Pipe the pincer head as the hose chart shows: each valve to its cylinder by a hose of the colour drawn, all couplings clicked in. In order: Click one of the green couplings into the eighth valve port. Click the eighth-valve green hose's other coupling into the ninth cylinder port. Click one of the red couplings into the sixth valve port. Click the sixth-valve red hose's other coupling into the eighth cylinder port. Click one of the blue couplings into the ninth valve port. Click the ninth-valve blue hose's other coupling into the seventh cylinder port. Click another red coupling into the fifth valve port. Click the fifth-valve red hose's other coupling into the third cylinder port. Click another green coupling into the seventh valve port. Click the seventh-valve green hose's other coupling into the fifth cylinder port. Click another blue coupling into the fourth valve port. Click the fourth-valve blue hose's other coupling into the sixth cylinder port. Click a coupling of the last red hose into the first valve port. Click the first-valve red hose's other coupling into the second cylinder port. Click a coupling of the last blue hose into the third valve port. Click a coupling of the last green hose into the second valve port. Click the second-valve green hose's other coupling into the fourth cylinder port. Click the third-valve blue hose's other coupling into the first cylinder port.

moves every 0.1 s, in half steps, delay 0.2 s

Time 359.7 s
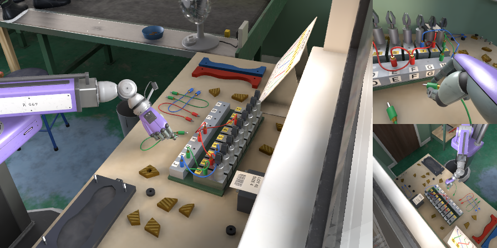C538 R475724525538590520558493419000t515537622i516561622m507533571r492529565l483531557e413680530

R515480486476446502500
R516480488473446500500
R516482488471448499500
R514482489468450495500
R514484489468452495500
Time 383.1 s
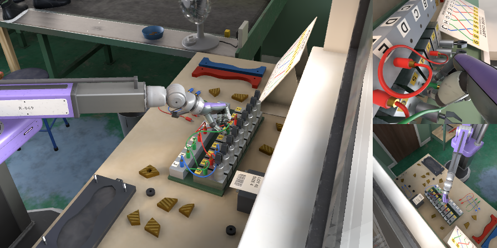C538 R523721524553570453566500575000t516538621i516563622m507533571r492529564l483531557e455681522

hold
R496500499499500494500
R492506502497500486500
R492508502
R496506499
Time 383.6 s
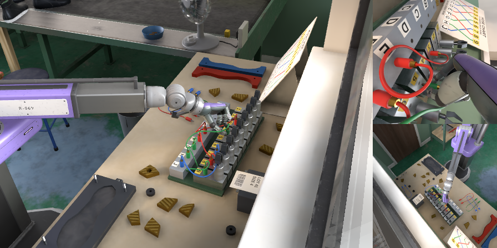C538 R523721524555569453566499575000t516537621i516562622m507533573r492530565l483530558e453683523

R500504498
R500504498
R498502499
R498500499
R498500499
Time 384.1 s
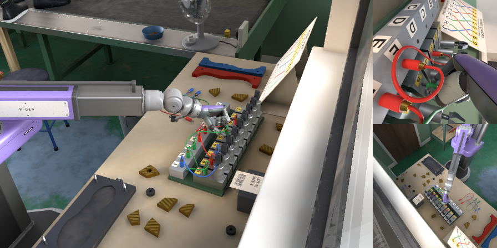C538 R523723524557567452566498575000t516537621i516562622m507533573r492530565l483530558e453685523

hold
hold
R498500499
R498502499
R500504498
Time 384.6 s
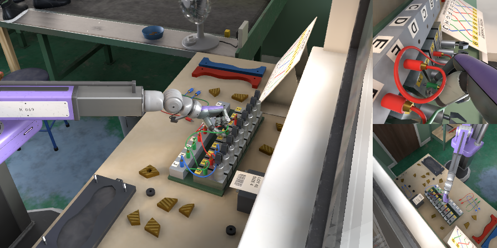C538 R523724524557567452566498575000t516537621i516562622m507533573r492530565l483530558e453685523

R500504498t502509497i501493499
Rt501510497i502489498m500500499l501501500
Rt501511496i502488497m500500498r499499498
Rt502513495i502486496l501500499
Rt502514494i502484495
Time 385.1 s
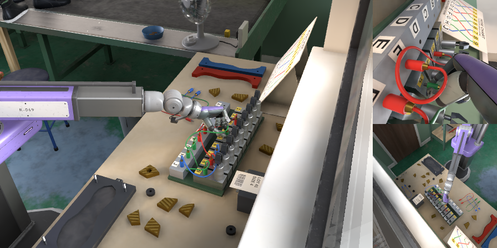C538 R523724524557566452566498575000t515538621i516561622m507533572r492530565l483531558e453686523

Rt502515494m500500499r500500498
R499502496t503518493i503481494
R499504496i503480494
R497504495t503518492
R497506495
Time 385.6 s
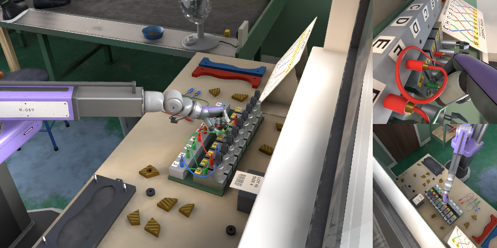C538 R523724524557566452566498575000t514539621i516562622m507533570r492529564l483530557e453686523

R499508494t503519492
R499508496500500500500
hold
R499504496
R499504496500500500500
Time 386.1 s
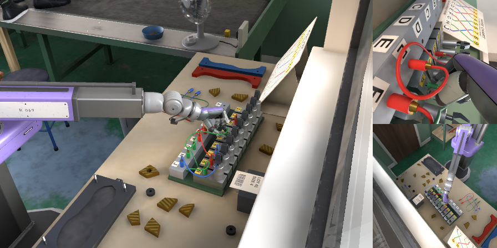C538 R523725524558566452566497575000t515538622i516561622m507533570r492529564l483530557e452687522

hold
hold
R500502498
R498500499l500500501
R498498499500500502500t502513495i502486496m500500503r499500502l500500502
Rt501502498i501496499m500501505r499501506l500501508
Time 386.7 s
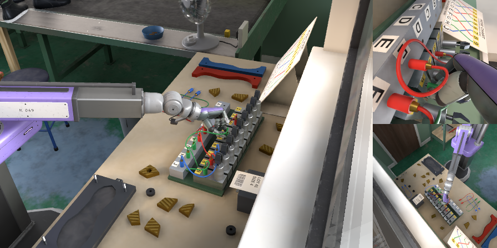C538 R523725524558566453565497576000t515538622i516560622m507533570r492529564l483530557e452687522

R499496496503500505500t500494500i499503501m500503514r500500509l500500510
R501492496509500510500t500493500i499504501r500502510l500502510
R503484493518498523500t500493501i500504501m499503510
R504476493524496531500t500497500i500503500r499501503l500502505
R504472493527496535500i500501500r499501502l500501502
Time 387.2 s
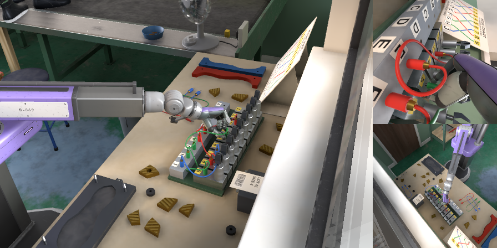C538 R523724524552574457565498576004t515531622i515565623m507536584r492531576l482532568e455683520

R504474493524496533500t500504500i500498500m500500501l500500502
R503480495518498525500t500502500i500499500
R501488496512498516500t500506498i500495499m500499499r500499499l501500500
R500494498t500501500i500501500m500500501r500499500l501500500
Rt500503501i500498500
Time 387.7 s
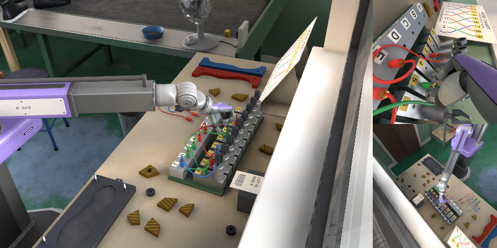C538 R523720523534590472564500577003t515532622i516564623m506536587r491532578l481532570e466673512

Rt500502501i500501500m500501501
Rt500504500r500500499
Rt500505500i500498500
Ri501496499
Rt500504500i501495499
